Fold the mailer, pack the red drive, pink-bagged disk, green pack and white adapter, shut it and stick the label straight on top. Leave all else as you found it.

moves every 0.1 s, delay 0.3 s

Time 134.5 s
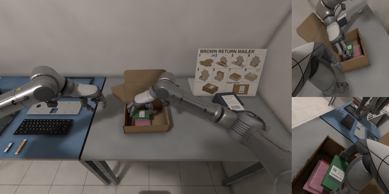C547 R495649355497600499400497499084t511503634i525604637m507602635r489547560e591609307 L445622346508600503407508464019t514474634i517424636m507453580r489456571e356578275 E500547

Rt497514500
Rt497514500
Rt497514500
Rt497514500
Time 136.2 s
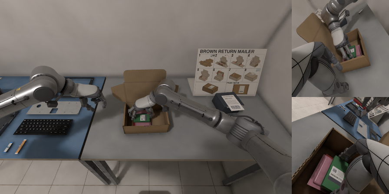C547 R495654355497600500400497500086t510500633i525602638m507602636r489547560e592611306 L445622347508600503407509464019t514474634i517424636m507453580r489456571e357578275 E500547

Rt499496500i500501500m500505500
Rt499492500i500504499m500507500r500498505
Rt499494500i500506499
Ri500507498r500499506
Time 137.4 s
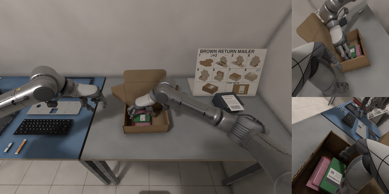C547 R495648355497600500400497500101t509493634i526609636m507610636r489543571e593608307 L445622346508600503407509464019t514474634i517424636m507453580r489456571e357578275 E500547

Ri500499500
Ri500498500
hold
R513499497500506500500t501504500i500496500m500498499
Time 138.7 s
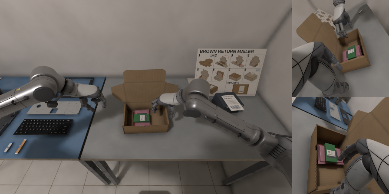C547 R528637348497600503419496558065t512511634i526591635m507592635r489543571e620614280 L445622347508600503407509464019t514474634i517424636m507453580r489456571e356578275 E500547

R554500487500528499500t500501500r500500501
R554500488500529499500t500501500r500500501
R553499488500529499500m500499500r500500501
R554499487500529499500
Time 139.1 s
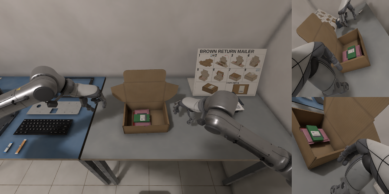C547 R552637343498600504451496587058t513515634i526588635m507589635r489543571e628616260 L445622347508600503407509464019t514474634i517424636m507453580r489456571e356578275 E500547

R554499487500529499500
R554499487500529499500
R553499487499529499500
R553499488499529499500
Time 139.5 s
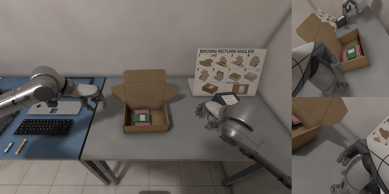C547 R575636337499600505493495600057t513514634i526587635m507588635r489543572e631617243 L445622347508600503407509464019t514474634i517424636m507453580r489456571e356578276 E500547

R554499488500529498500
R554499487500530498500
R554499487499530499500
R554499488499529499500
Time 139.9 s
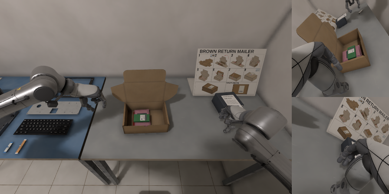C547 R598636332500600504536496593057t513514634i526587635m507588635r489543572e631618233 L445622347508600503407509464019t514474634i517424636m507453580r489456571e356578276 E500547

R543505490500522499500
R525516493500511499500
R513524496
R509526497e497501489
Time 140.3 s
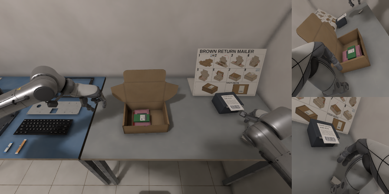C547 R622635327502600503571496570057t513514634i526587635m507588635r489543572e629619229 L445622347508600503407509464019t514474634i517424636m507453580r489456571e356578276 E500547

R509525497
R509525496
R507519497
R503509498
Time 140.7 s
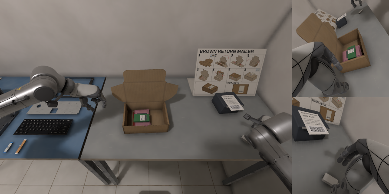C547 R628646326503600503575496566057t513514634i526587635m507588635r489543572e627620223 L445622347508600503407509464019t514474634i517424636m507453580r489456571e356578276 E500547

hold
hold
hold
hold
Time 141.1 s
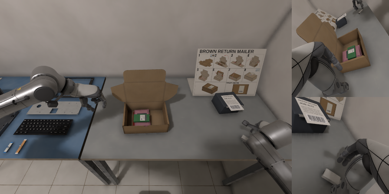C547 R630653325503600503575496566057t513514634i526587635m507588635r489543572e626621221 L445622347508600503407508464019t514474634i517424636m507453580r489456571e356578276 E500547

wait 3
R501510500t501503500i500497500m500497500
R502520501t501505500i500495500m500495500
R501521500
R500516499t501504500i500495500m500495500
R500509499t501503500i500495500m500495500
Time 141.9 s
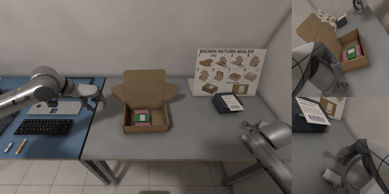C547 R631656325503600503575496566054t513516634i526585635m507586635r489543572e624623220 L445622347508600503407508464019t514474634i517424636m507453580r489456571e356578276 E500547

Rt501503500i500495500
Rt501503500i500496500m500495500
Rt501504500i500496500m500496500
Ri500496500m500496500
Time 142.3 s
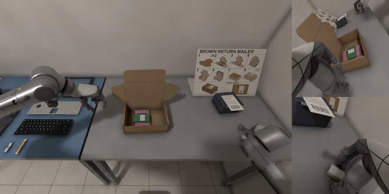C547 R631661326503600503575496566044t514520634i526579635m507579635r489543572e623624220 L445622347508600503407509464019t514474634i517424636m507453580r489456571e357578276 E500547

Ri500496500m500496500
Rt501505500i500496500m500496500
Ri500496500m500496500
Ri500496500m500496500
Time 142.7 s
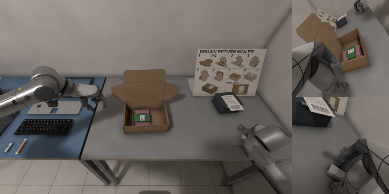C547 R631661326503600503575496566038t514520634i526574635m507575635r489543572e623624220 L445622347508600503407509464019t514474634i517424636m507453580r489456571e357578276 E500547

Rt501506500i500495500m500496500
Ri500495500m500496500
Ri500495500m500495500
Rt501507500i500495500m500495500
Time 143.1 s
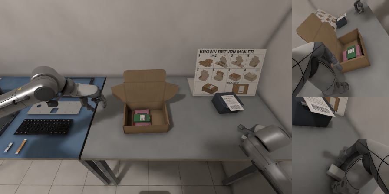C547 R631661326503600502575496566033t514520634i526569635m507569635r489543572e623624220 L445622347508600503407509464019t514474634i517424636m507453580r489456571e357578276 E500547

R501502499i500495500m500495500e501499500
R501498499t501508500i500495500m500495500e502498501
R501493500t501509500i500495500m500495500e502499502
R501486499t501505499i500498499m500499499e504497503
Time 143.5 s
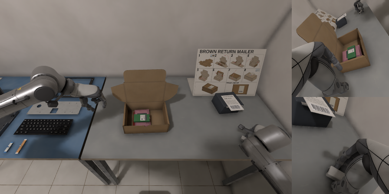C547 R631661326503600502575497566026t514521634i526563635m507564635r489543572e624623220 L445622347508600503407509464019t514474634i517424636m507453580r489456571e357578276 E500547

R500480498t501509498i499496498m500497498r500500498e506495504
R499478499t501513497i498495497m500495497r500500497e506495506
R500480500t501514497i498494498r500500497e505495507
R500488499t501513497m499494497r500500497e503497505
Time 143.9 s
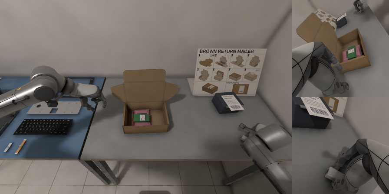C547 R631657325503600503575496566021t514524635i526561636m507562636r489543572e625622220 L445621347508600502407508464019t514474634i517424636m507453580r489456571e356578276 E500547

R500496499t501513497r500500497e502499503
R500499499t501512497r500500497
Rt501512497i499493497r500500497
R498496499t501512497r500501497
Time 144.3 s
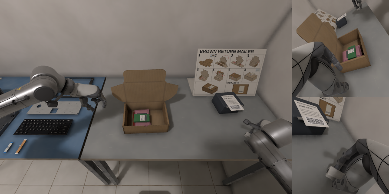C547 R631650325503600503575496566020t514526634i525561636m507562635r489543568e627621221 L445622347508600503407508464019t514474634i517424636m507453580r489456571e356578276 E500547

R490479502500497500500t501513498r500501497
R480462505500493500500t501513498i499494498r500501497
R470464507500491500500t501513498
R463474510500491500500t501513497r500501498e503498528
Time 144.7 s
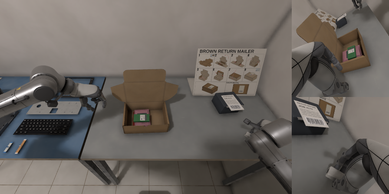C547 R630649325503600503575496566020t514525634i526560635m506561635r489544564e628620223 L445621347508600503407508464019t514474634i517424636m507453580r489456571e356578276 E500547

R456485512499492500500t501513497e497503532
R451494513499492500500t501513497r500502499e491508534
R449497514500491500500t500513497e487511535
R448498514500491501500t500513497e484512536
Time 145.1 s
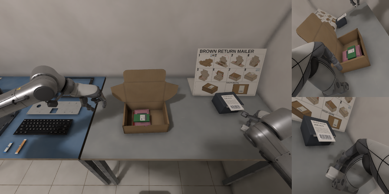C547 R616635330503600504566495575019t514526634i526561635m506562635r489545561e629619234 L445622347508600503407508464019t514474634i517424636m507453580r489456571e356578276 E500547

R448497514500491501500t500513497e481511537
R449497514500491501500t500513497e479510537
R449498513500491501500t500513497e477509536
R449498513500491501500t500513497e475508536
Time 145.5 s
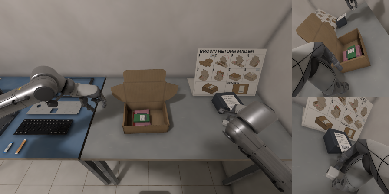C547 R593634336503600504555495583019t514526634i526561635m506562635r489547560e622624249 L445622347508600503407508464019t514474634i517424636m507453580r489456571e356578276 E500547

R450498514500491501500t500513497e472507535
R450497514500492501500t500513497m500495498e471505535
R449498513500492501500t500513498e471503534
R449498513500491501500t500513498
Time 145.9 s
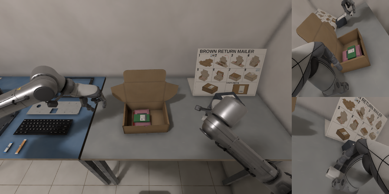C547 R571634343503600504544495590019t514526634i526561635m506562635r489547560e611628265 L445622347508600503407508464019t514474634i517424636m507453580r489456571e356578276 E500547

R450497513500491501500t500513498
R450497514500491501500t500513497
R450497514500491501500t500513497
R451499513501492501500t500513497e470495525
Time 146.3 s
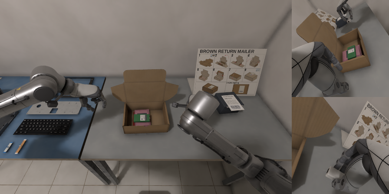C547 R548633349502600504532496595020t514526635i526561635m507562635r489547560e598629279 L445622347508600503407508464019t514474634i517424636m507453580r489456571e356578275 E500547

R453508509501492501500t500513497e475497517
R458518505500492501500t500513497
R475526502500495501500t500513497
R493531500t500513497
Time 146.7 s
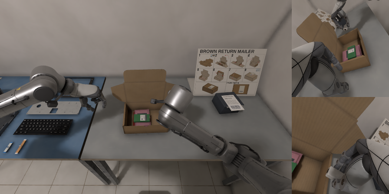C547 R526633355502600504520495598019t514526635i526561635m507562635r489547560e585628290 L445622347508600503407508464019t514474634i517424636m507453580r489456571e357578275 E500547

R502534498t500513497
R503533499t500513497e509506486
R502532499t500513497
R502527499t500513497
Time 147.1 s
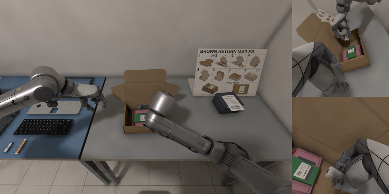C547 R516645357501600504513496599019t514526634i526561635m507562635r489547560e582631286 L446622347508600503407509464019t514474634i517424636m507453580r489456571e357578275 E500547

R501520498t500513497
R501512499t500513497
R502505499t500513497
Rt500513497
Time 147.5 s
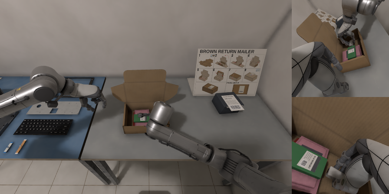C547 R516658357501600504514496599019t514526634i526561635m507562635r489547560e584633282 L445622347508600503407509464019t514474634i517424636m507453580r489456571e357578275 E500547

Rt499512498
Rt499512498
R501499499t499512498
Rt499512498
Rt499512497
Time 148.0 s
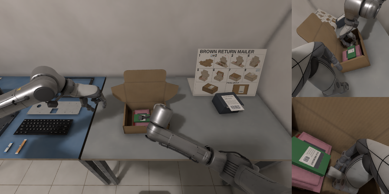C547 R516660357500600504514496599019t514526634i526561635m507562635r489547560e584634281 L445622347508600503407509464019t514474634i517424636m507453580r489456571e357578276 E500547

Rt499513497
R501500499t499511498i499495498m500495498
Rt500504499i499498499m500498499
R501501499t500499500i500501500m500501500
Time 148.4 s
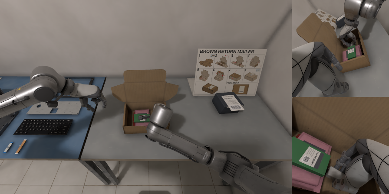C547 R516660357501600504514496599020t514526634i526561635m507562635r489547560e584634281 L445622347508600503407509464019t514474634i517424636m507453580r489456571e357578275 E500547

hold
Rt500499500m500501500
Rt500498500i500501500
Rt499496500i500502500m500502500
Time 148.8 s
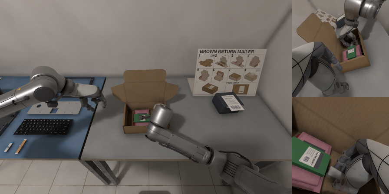C547 R516660357501600504514496599022t514525634i526563636m507564636r489547560e584634281 L445622347508600503407509464019t514474634i517424636m507453580r489456571e357578275 E500547

Rt499493500i500508500m500508500r500499502
Rt498490500i500514499m500515499r500498505
Rt498489500i500513500m500513500r500499506
Rt498490500m500507500r500499506
Rr500499505
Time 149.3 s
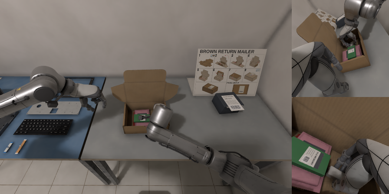C547 R516660357501600504514496599033t514522634i526570635m507572635r489546562e584634281 L445622347508600503407509464019t514474634i517424636m507453580r489456571e357578275 E500547

Rr500498504
Rr500499503
Rt499497500
R501495499t500498500
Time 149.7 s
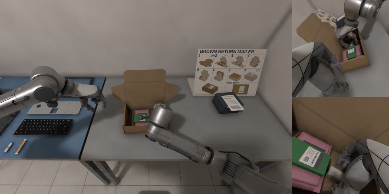C547 R516660357501600504514496599047t513516634i526578636m507579635r489544570e584634281 L445622347508600503407509464019t514474634i517424636m507453580r489456571e357578275 E500547

R501487499
R501474499t500503501
R501463499t501505501
R501458499t501506500e496489519
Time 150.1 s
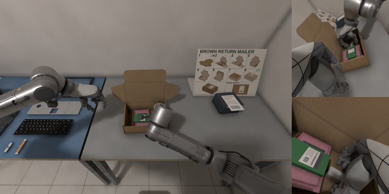C547 R516658357501600504514496599049t513514634i526578636m507579635r489543571e583633282 L445622347508600503407509464019t514474634i517424636m507453580r489456571e357578275 E500547

R501459499500499500500t501505500
R504470498501490500500t501504500
R507485496502479502500t501503500 L502498499501499500500
R509493494503473503500 L515486499501491497500
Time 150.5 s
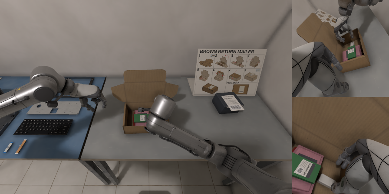C547 R517641357500600505513495599043t513519634i526578636m507579635r489544571e582630288 L445622347508600503407509464019t514474634i517424636m507453580r489456571e357578275 E500547

R510494494503471503500 L530472500501481494500
R510495494503471503500 L537465501502476493500
R510496495503472504500e544479493 L538464501503475493500
R509495495503472504500 L538464502503475492500
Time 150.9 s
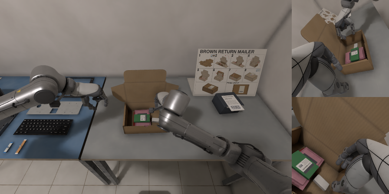C547 R519636355496600508476492597040t514522634i526578636m507579635r489544571e597626286 L452616347512599505414513451019t514474634i517424636m507453580r489456571e358580276 E500547

R509495495503471504500 L539464503503474492500
R510498495503471504500 L537467509503474492500
R510501496502472504500 L535471519503475492500
R510503496502472504500 L533477528502475492500
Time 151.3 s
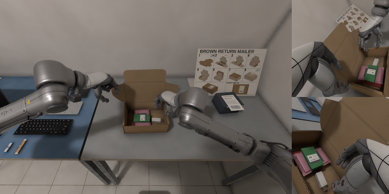C547 R522635353488599509438486577040t514522634i526578636m507579635r489544571e615615284 L468600349520597514441524423019t514474634i517424636m507453580r489456571e369592287 E500547

R509504496502472504500 L532480534502475493500
R509504495502472504500 L532480535503474493500
R509503495502472504500e510469514 L531480534503475493500
R509503496503472503500e501480514 L521486522502483495500
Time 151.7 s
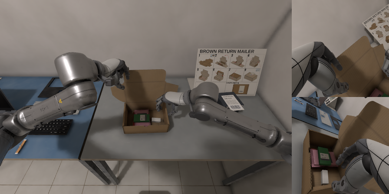C547 R525636351481598506412480544040t514522634i526578636m507579635r489544571e627600285 L482589361524594525477531408019t514474634i517424636m507453580r489456571e392598306 E500547

R508503496503472503500e495489515 L508494507
R504500497501481503500 L500499500
R500498498500492501500
hold
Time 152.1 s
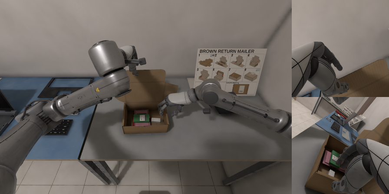C547 R529638349475597501403475503040t514522634i526578636m507579635r489544571e628590290 L491584371524591533503534406019t514474634i517424636m507453580r489456571e408598316 E500547

hold
hold
hold
R499500499 L498499499
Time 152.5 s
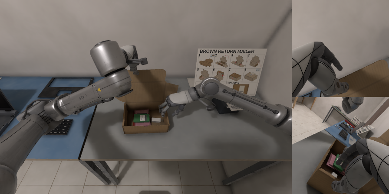C547 R529638349474596500404474496040t514522634i526578636m507579635r489544571e628590291 L491584371524591534503534406019t514474634i517424636m507453580r489456571e409598316 E500547

R498500499 L497499500
hold
hold
hold
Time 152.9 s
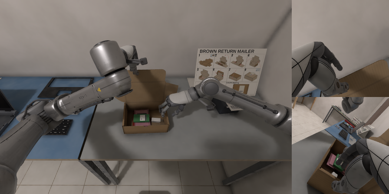C547 R529638349474596499404474496040t514522634i526578636m507579635r489544571e628590292 L491584371524591534503534406019t514474634i517424636m507453580r489456571e409598316 E500547

R499509499t500503500i500497500m500497500 L501505501t501497500i500503500
R499519499t501505500i500494500m500495500 L502510504t501495500i500505500
R499523499m500495500 L502512505500499500500i500505500
R499521499t501504500i499494500m500495500 L501512505t501496500i500505500
R500513499500500500500t501504500i500494500m500495500 L501512505t501496500i500505500
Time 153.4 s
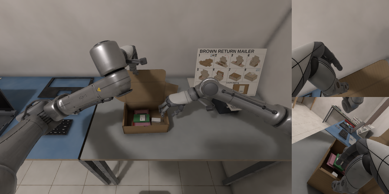C547 R529641349474597499404474496037t514524634i526577636m507577635r489544571e627592291 L491585372523591534503534406017t515473634i517425636m507453580r489456571e409599315 E500547

Rt501504500i500494500m500495500 L502510504i500506500
Rt501504500i500494500m500495500 L501506501t500496500i500506500
Rt501504500i500494500m500495500 Lt500496500i500506500
Rt501504500i500494500m500495500 L499499499t501496500i501506500
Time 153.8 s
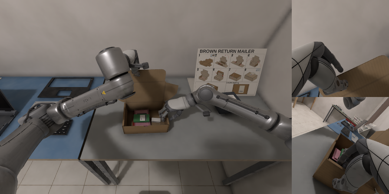C547 R529649349474596499404474496025t515529634i526569636m507570635r489544571e626596290 L492591375523591534504534406009t516467634i517432636m507453580r489456571e410602314 E500547

R499499499t501504500i500494500m500495500 Lt501496500i501506500
Rt501504500i500499499m500495500 Lt501496500i501506500
Rt501504500m500495500 Lt501496500i501505499
Rt501504500m500497500 Lt500496500i500504499
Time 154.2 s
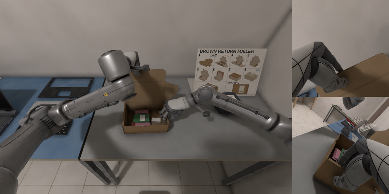C547 R529648349474596499404474496014t516534634i526563636m507564635r489544571e626596290 L493592375523591534504534406001t516463634i517439636m507453580r489456571e410602313 E500547

Rt501504500m500500499 Lt500497499i500506498
Rt500506498i499496499m499495498 Lt501489496i502512496m500500497r500500498
Rt501513496i498492498m499491496r500500497 Lt502482493i504520492r500500497
Rt502518493i498489497m499488495 Lt502480492i504520491m500500496r500500497
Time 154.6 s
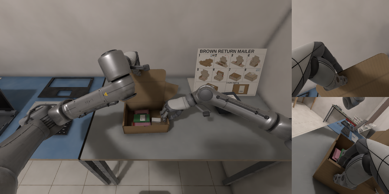C547 R529648349474596499404474496008t516538635i526563635m507562636r489544571e626596290 L493592375523591534504534406000t517460635i518443636m507453580r489456571e410602313 E500547

Rt501518493r500500497 Lt502480492m500500497r500500497
Rt501519493m499489495r500500497 Lt502480492m500500497r500500497
Rt501518493r500500497 Lt502481493m500500497r500500497
Rt501518493r500500497 Lt502481493m500500497r500499497
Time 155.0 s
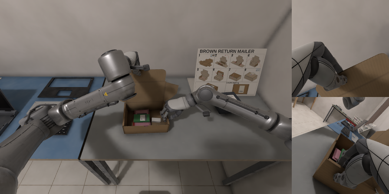C547 R529648349474596499404474496005t517539634i526560635m507560636r489544568e626596290 L493592375523591534504534406000t517459634i518445635m507453576r489456568e410602313 E500547

Rt501518493r500501497 Lt502481492m500500497r500499497
Rt501518493r500501497 Lt502480492m500500497r500499497
Rt501518493r500501497 Lt502480492m500500497r500499497
Rt501518493 Lt502481493m500500497
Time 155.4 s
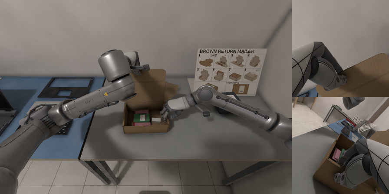C547 R529648349474596499404474496005t517539634i526560635m506560636r489544564e626596290 L493592375523591534504534406000t517459634i518445635m507453572r489456564e410602313 E500547

Rt501518493r500501498 L499498498t502481493m500499497r500499499
Rt501518493 Lt502481492r500499499
Rt501518494r499501499 Lt502480492i504519492
Rt501518494r499501499 Lt502480492
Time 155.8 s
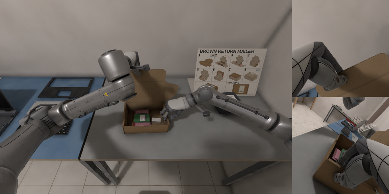C547 R529648349474596499404474496005t517539634i526560635m506560636r489545561e626596290 L493592375523591534504534406000t517459634i518445635m507452569r489454561e410602313 E500547

Rt501518494 Lt502480492
R499500499t500518493 L499499497505500500500t502480493
R499503499t500518493 L500499493512500501500t502480493
Rt500518493 L500500490516500501500t502480493
R500503498t500518494 L499501490518500500500t502480492
Rt500518494 L499502492518500500500t502480492e490513484
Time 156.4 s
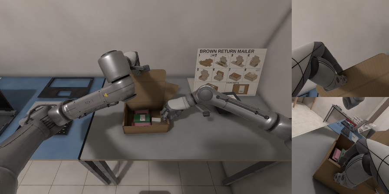C547 R529649349474596499404474496005t517539634i526560635m506560636r488546560e626596290 L493592375523589538504539408000t517460634i518445635m507452568r489454560e409604312 E500547

Rt500518494 L499503492518500501500t502480492e490512484
Rt500518494i497490496 L499505490518500501500t502480492e491514482
Rt500518494 L499506489518500500500t502480492e491515480
Rt500518494 L499508489518500500500t502480493
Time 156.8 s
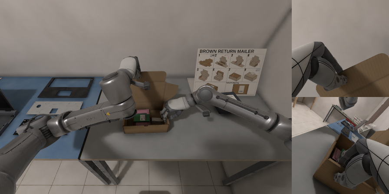C547 R529649349474596499404474496005t517539634i526560635m506560636r488546560e626596291 L493592372522577560503561421000t517460634i518445635m507452568r489454560e405610305 E500547

R499503499t500518493 L499511489518500501500t502480493
Rt499518493 L499515489518500501500t502480493
Rt499518493 L499519489518500501500t502480493e491512480
Rt499518494 L499523490515500501500t502481493e492509483
